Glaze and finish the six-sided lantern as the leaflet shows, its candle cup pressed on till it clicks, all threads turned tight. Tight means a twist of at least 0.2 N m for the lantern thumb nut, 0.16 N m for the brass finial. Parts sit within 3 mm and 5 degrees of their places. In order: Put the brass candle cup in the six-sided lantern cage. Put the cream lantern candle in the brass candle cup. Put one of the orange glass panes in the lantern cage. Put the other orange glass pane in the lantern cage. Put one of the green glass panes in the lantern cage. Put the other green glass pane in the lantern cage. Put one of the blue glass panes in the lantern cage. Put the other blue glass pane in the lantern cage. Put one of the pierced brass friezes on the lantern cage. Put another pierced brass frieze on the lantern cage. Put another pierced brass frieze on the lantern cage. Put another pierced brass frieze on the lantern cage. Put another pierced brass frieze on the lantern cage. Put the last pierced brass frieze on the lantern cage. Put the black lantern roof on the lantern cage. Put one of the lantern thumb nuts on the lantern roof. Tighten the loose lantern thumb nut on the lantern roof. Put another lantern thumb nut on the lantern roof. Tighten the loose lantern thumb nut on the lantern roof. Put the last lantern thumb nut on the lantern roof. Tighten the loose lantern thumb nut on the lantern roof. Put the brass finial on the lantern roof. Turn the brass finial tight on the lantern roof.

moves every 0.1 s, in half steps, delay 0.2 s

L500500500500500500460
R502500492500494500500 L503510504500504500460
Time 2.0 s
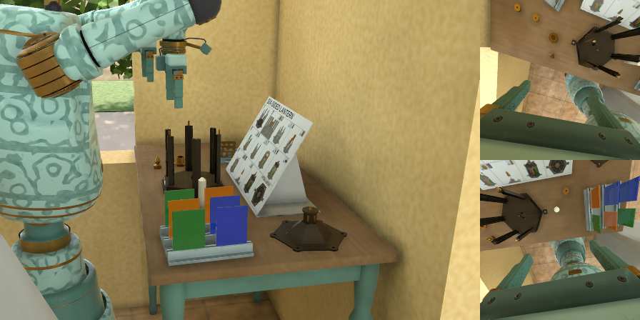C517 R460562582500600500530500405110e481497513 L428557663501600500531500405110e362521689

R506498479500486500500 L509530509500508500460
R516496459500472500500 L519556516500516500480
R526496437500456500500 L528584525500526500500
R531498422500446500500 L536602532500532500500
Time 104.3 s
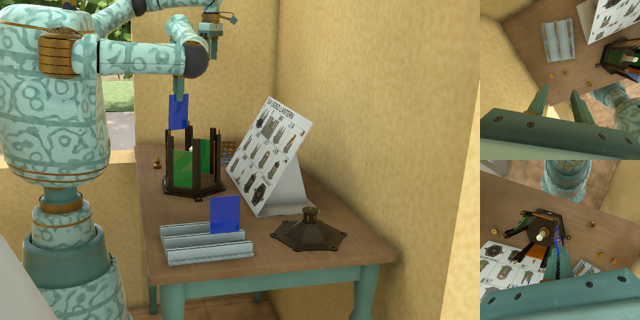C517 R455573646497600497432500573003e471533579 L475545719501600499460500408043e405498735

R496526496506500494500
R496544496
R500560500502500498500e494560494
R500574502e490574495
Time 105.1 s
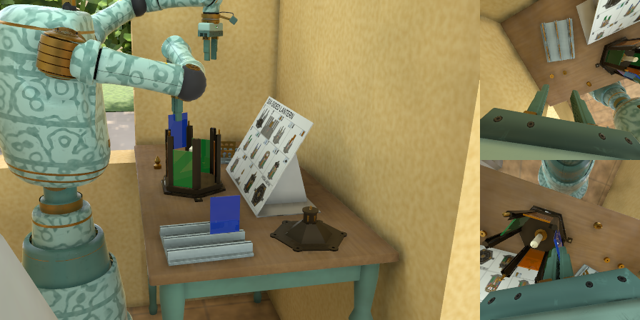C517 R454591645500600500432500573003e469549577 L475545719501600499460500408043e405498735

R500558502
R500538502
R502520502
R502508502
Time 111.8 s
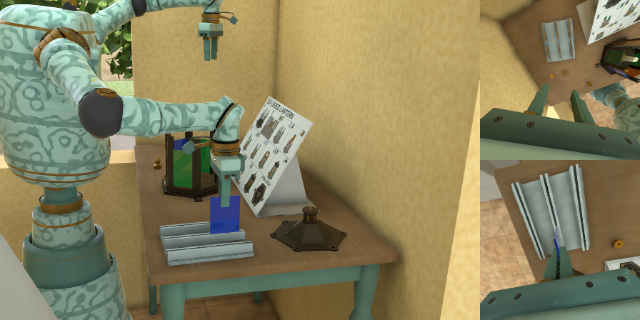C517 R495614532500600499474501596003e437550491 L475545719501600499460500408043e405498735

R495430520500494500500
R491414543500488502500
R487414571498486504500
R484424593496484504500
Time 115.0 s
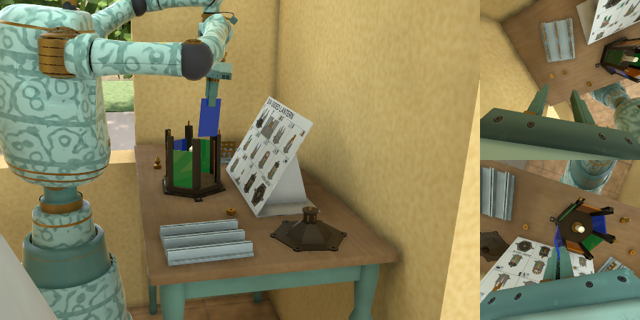C517 R482571619491599492432500573003e475530554 L475545719501600499460500408043e405498735

R496506494506500496500
R496506496504502496500
hold
hold
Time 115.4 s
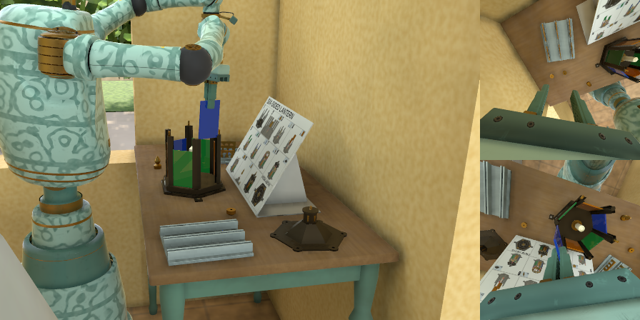C517 R481572618496600496432500573003e475533551 L475545719501600499460500408043e405498735

R498500498
R496510496504498498500
R494524494506498494500
R494544496504500496500
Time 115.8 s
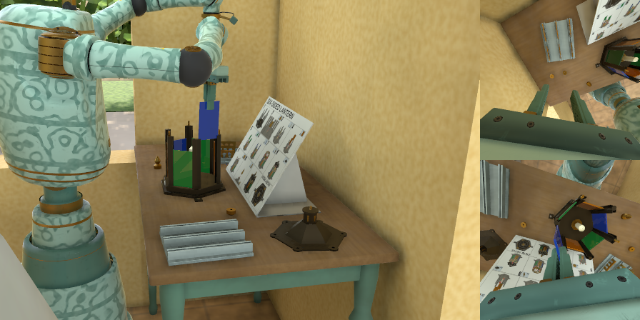C517 R481573618497600497433500574003e475534550 L475545719501600499460500408043e405498735

R496560498
R498574500
R500584500
R500588500502500500500e478580499
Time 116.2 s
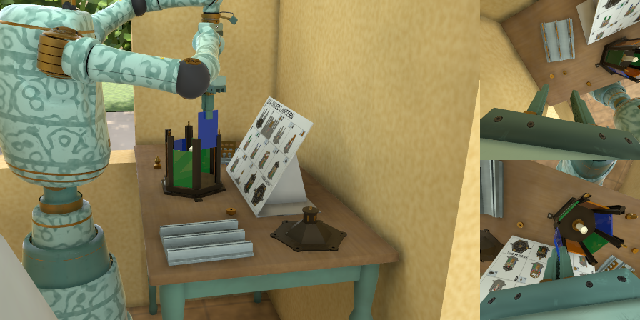C517 R480582617499600499432500574003e474542548 L475545719501600499460500408043e405498735

R498584500
R498572500
R498558502
R500538502
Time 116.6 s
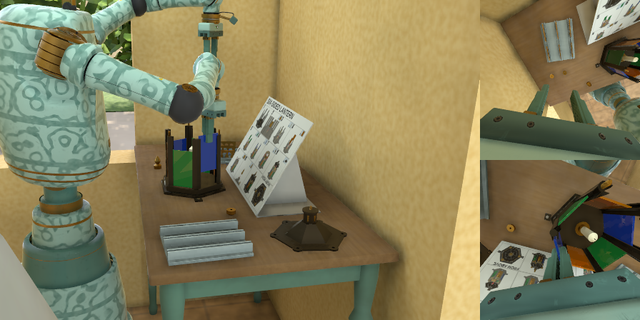C517 R480600617499600499432500574003e469557548 L475545719501600499460500408043e405498735

R500520500
R500508500
hold
hold
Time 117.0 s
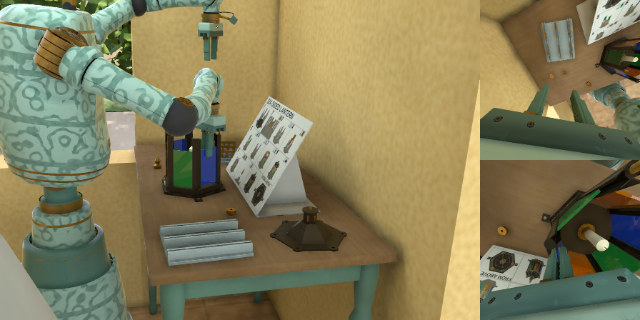C517 R480609617499600499432500573003e466564548 L475545719501600499460500408043e405498735

R498498502500500500514 L502516496500498500481
R498496502 L507536489500494500500
R500480500 L513564483500490500500
R500458498 L516584477500488500500
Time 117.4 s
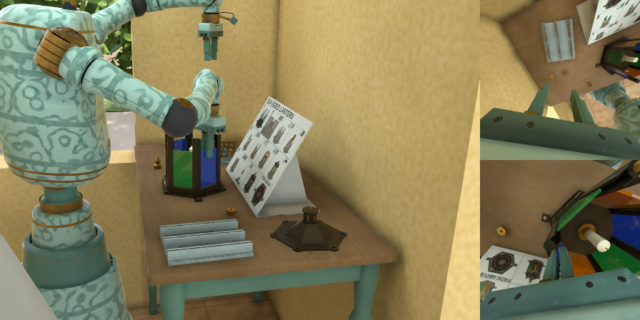C517 R480610617499600499432500574017e466564548 L476546719501600499461500408028e405499735

R500428498 L518600473500486500500
R500404494500502500500 L520608471500484498500
R510402475500514500500 L520612471500484498500
R525418450500526500500 L520610471500484498500
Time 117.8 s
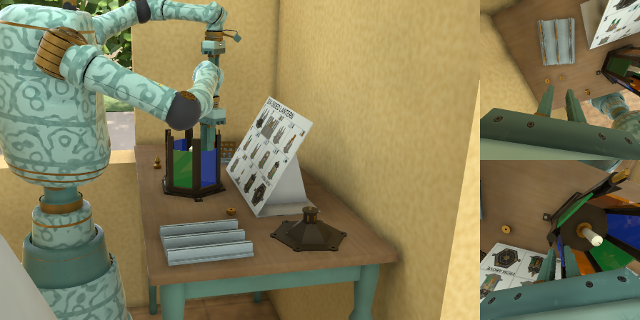C517 R480601617499600499432500574017e469558548 L479563715500600500469500405024e410505735

R541454421500534500500e498464434 L522610470500484500500e539544481
R551488400500536502500e485492419 L522610470500484500500e540546475
R557512392498536502500e474506416 L522610470500484498500e540552475
R557520392498536500500 L522608470500484498500
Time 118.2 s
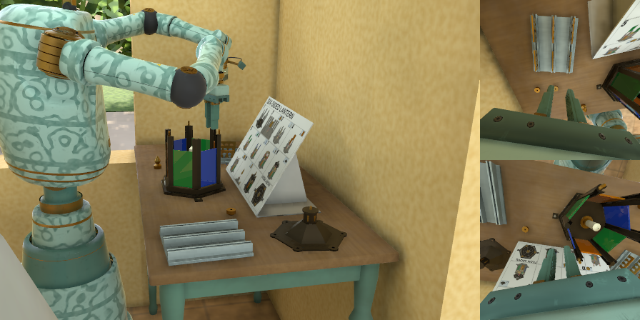C517 R485585608500600500445500583017e472545539 L484587709500600499480500402024e418515732

R557524392498536500500 L520604473500486498500
R557524394500534500500 L518594475500486498500
R557524392500534498500 L515570481502490498500
R557524392500534498500 L509546489502494498500
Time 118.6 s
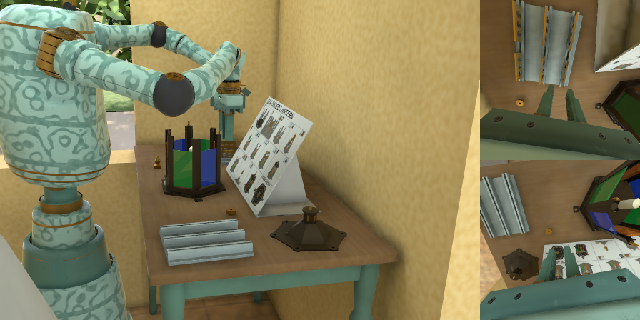C517 R497589585499600499469500595017e466546522 L489610703500600499491499400024e427527726

R553522398500532498500 L504520496500496498500
R548522407500528498500 L500506498
R537516429500522498500
R525510454498514500500
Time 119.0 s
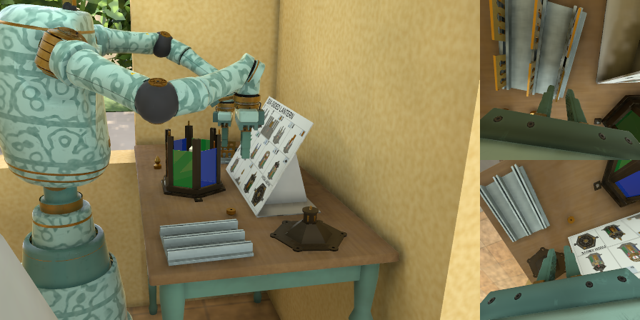C517 R509594562499600500493500600017e459548511 L491621700500600500497500400024e430534722

R511504479498506500500
R502500494
hold
hold
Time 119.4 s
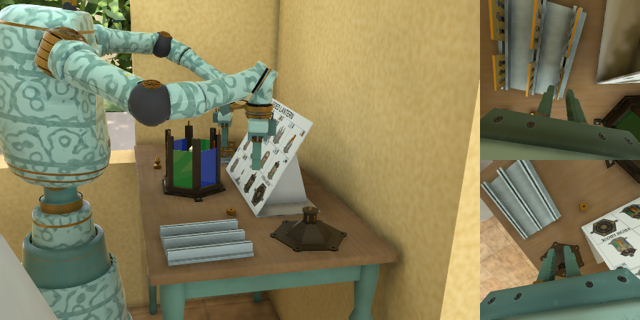C517 R514597552499600500504500600017e457548509 L491621700501600500497500400024e430534722

L498514500
L498530500
L498538500
L498536502
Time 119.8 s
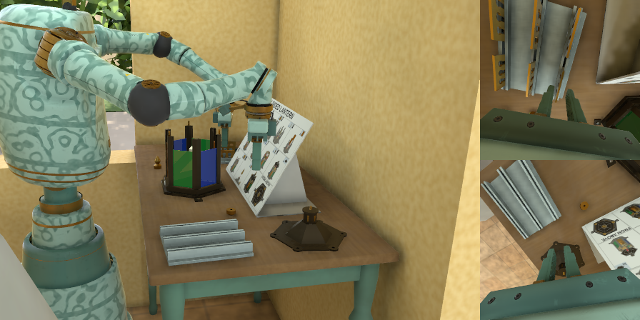C517 R514597551500600499504501600017e457548509 L491622700501600500497500400024e430535722

L498524500
L500512500
L500504500
hold
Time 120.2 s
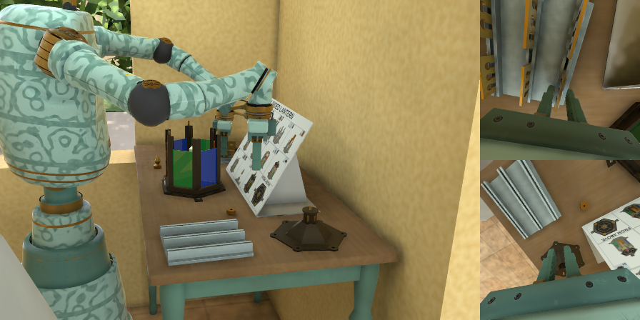C517 R514597551499600499504501600017e457548509 L491630700500600500497500400024e431539720

hold
L498498500500500500476
hold
hold
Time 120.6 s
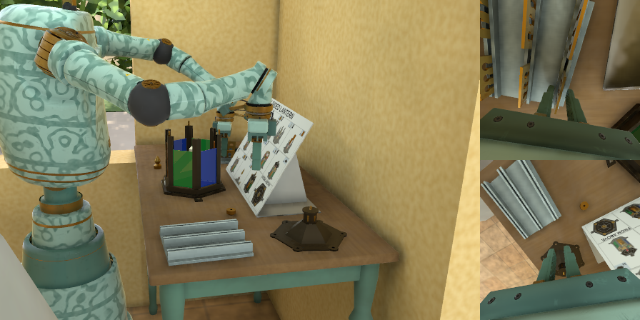C517 R514597551500600499504501600017e457548509 L491630700501600500497500400024e431540720

hold
hold
hold
L500480500e500480502
L500456500500502500500
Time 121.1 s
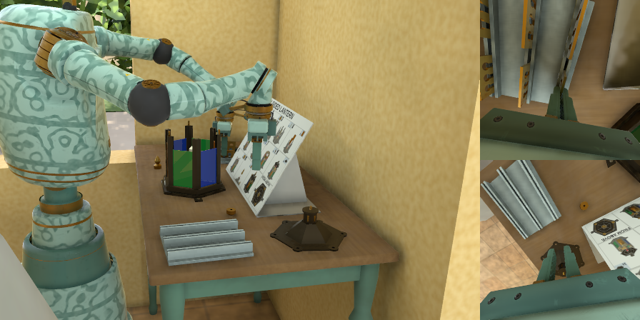C517 R514597551499600499504501600017e457548509 L491630700501600500497500400003e431540720

L500422498502514500500
L496398494502526500500
L493382488502534502500
L489378481502540502500
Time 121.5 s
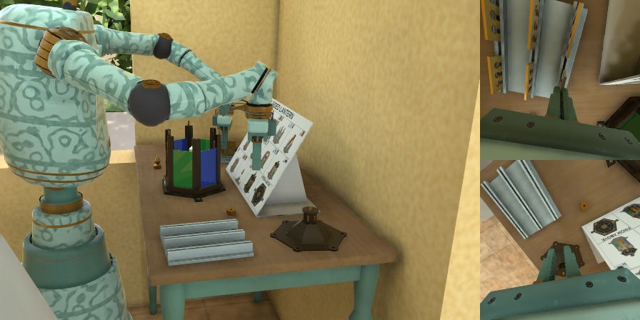C517 R514597551499600499504501600017e457548509 L491622700501600500493500400003e430534722

L482382465504542504500e486430505
L473388452504544504500e488430499
L462404434502546504500e493438492
L453418421502546504500
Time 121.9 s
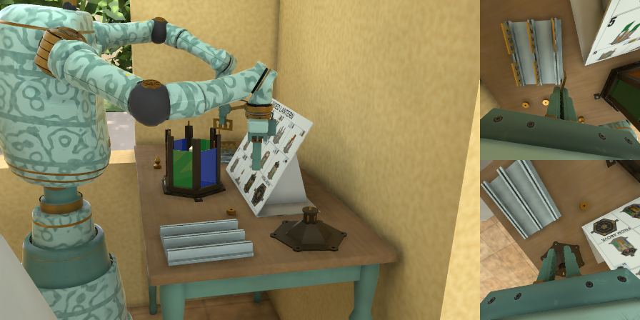C517 R514597551499600499504501600017e457548509 L489597696501600502466503406003e426520725

L444442406502544504500
R500498500 L441462398502540504500
L439478392502536504500
L436484390502536504500
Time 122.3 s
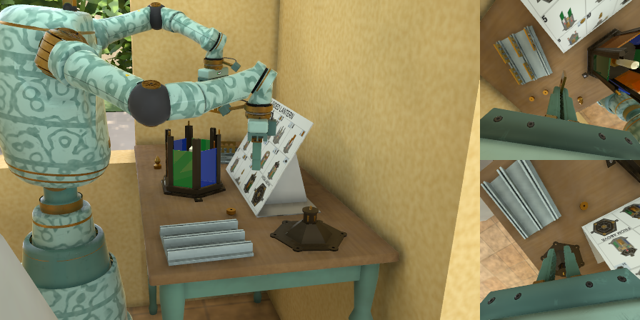C517 R514597551499600499504501600017e457548509 L479580680501600505438504422003e425508723

L434486390502536504500
L434486390502536504500
L437490392500536504500
L437496392500538506500
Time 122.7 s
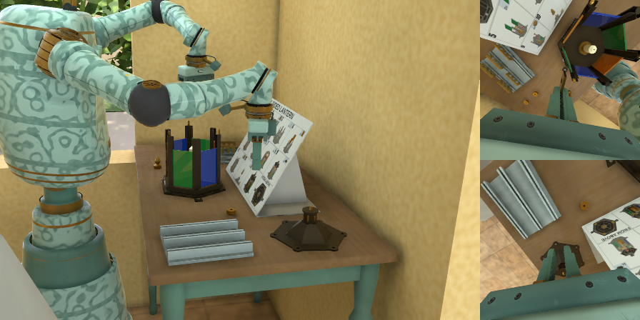C517 R514597551499600499504501600017e457548509 L466577657500600508419504441003e431502713

L441514400500540506500
L448530413500538504500
L468538448500524504500
L487538481500510502500
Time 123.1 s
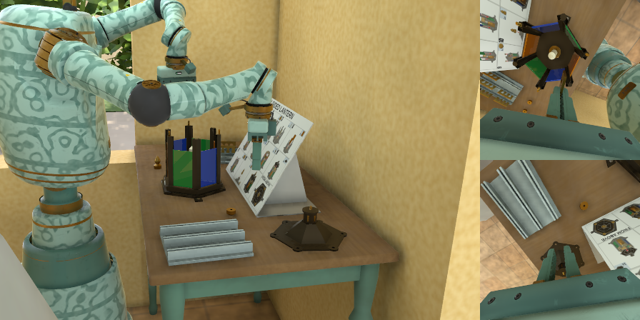C517 R514597551499600499504501600017e457548509 L453577635499600510406502465003e438500697

L498524498498504500500
L498508500
hold
hold
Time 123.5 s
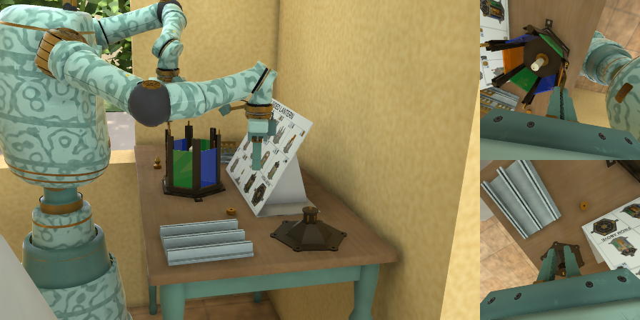C517 R514597551499600499504501600017e457548509 L449584628498599510403501476003e442505690

hold
L498504498
L498508496
L496510496
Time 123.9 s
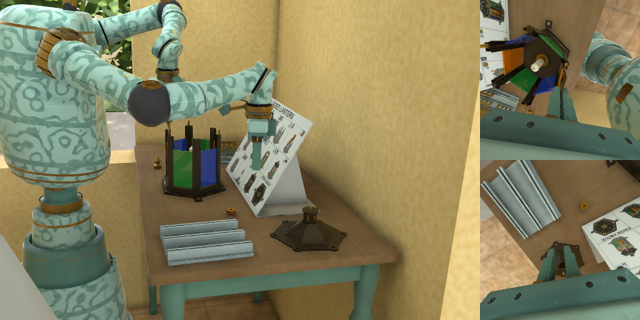C517 R514597551500600499504501600017e457548509 L449584628499600510403501477003e442505690

L496508498
L498508498
L500508498
L500508496
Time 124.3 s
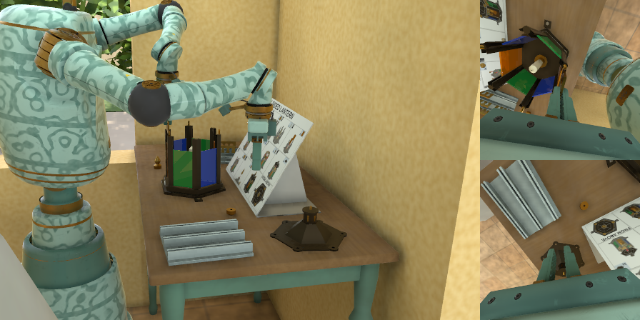C517 R514597551499600499504501600017e457548509 L449586627499600510403501477003e442507690

L500506496498500498500
L500506498494500498500
L498508500490500499500
L498508500490500499500
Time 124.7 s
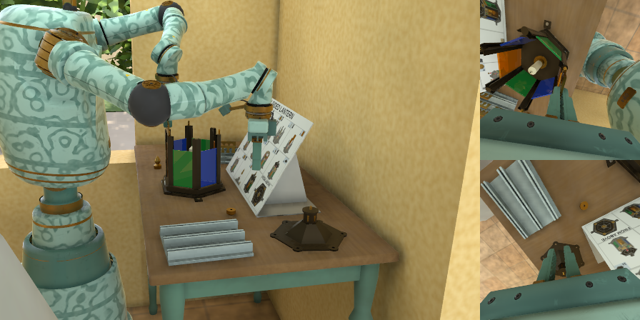C517 R514597551499600499504501600017e457548509 L449588627499600510403502477003e443508689

L498506498494500498500
hold
hold
L498510500496500500500
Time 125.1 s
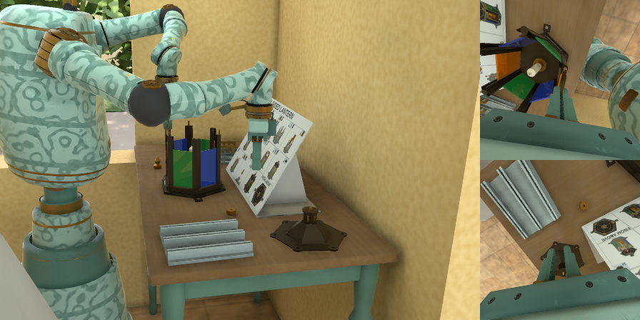C517 R514597552499600499504501600017e457548509 L449590627500600504403501477003e443510693

L498522500492500499500
L498532500
L498530498
L498524498
